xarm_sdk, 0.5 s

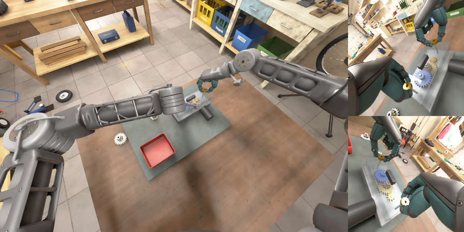R 588 -219 110, -1 0 -100, 50 86 -1, 16, tips 15 31 124, 24 61 125, 6 63 124, -10 43 55. L 516 -59 112, -1 -1 -100, -99 13 0, 16, tips 16 -30 124, 24 -61 125, 6 -61 125, -11 -43 55. Base. Head -8 64. Camera 221 -8 598, 44 -6 -90, -13 -99 0
right.set_servo_cartesian([587.7, -219.5, 109.7, -179.6, -0.5, 149.9])
right.set_gripper_position(144)
right.move_thumb(15.1, 30.6, 123.8)
right.move_index(23.9, 61.1, 125.2)
right.move_middle(6.1, 62.5, 124.3)
right.move_ring(-10.0, 43.0, 55.5)
left.set_servo_cartesian([515.5, -59.0, 111.6, 179.8, -0.4, -97.2])
left.set_gripper_position(143)
left.move_thumb(15.6, -30.1, 123.6)
left.move_index(23.6, -61.2, 124.7)
left.move_middle(5.8, -61.2, 124.5)
left.move_ring(-10.6, -43.1, 55.5)
base.move(0.0, 0.0, 0.0)
head.move(-7.7, 63.7)

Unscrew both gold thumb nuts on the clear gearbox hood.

right.set_servo_cartesian([588.9, -218.9, 110.7, -179.8, -0.7, 209.8])
right.set_gripper_position(8)
right.move_thumb(15.2, 45.7, 118.8)
right.move_index(23.0, 53.4, 123.2)
right.move_middle(5.9, 55.6, 122.4)
right.move_ring(-10.0, 42.6, 55.7)
left.set_servo_cartesian([515.6, -59.4, 110.2, 179.3, 0.2, -37.9])
left.set_gripper_position(4)
left.move_thumb(15.5, -44.3, 119.3)
left.move_index(22.6, -55.2, 122.7)
left.move_middle(5.8, -55.3, 122.5)
left.move_ring(-10.8, -43.2, 55.2)
